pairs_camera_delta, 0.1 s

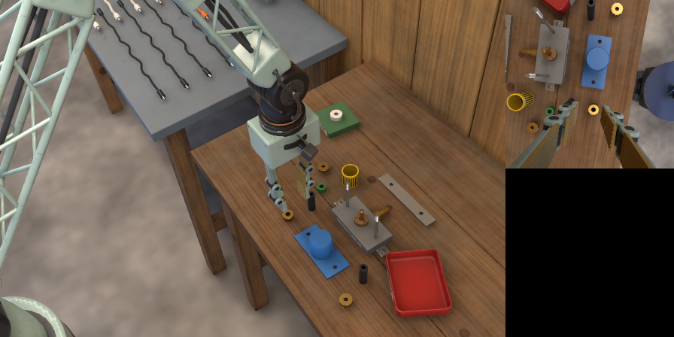R 88 57 1310, 13 63 76, -85 47 -25, 46. Camera 1140, -12 -64 -76

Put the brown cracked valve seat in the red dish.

position x=+44 y=-12 z=-34 rotation rx=-0.2 ry=-0.3 rz=+0.2
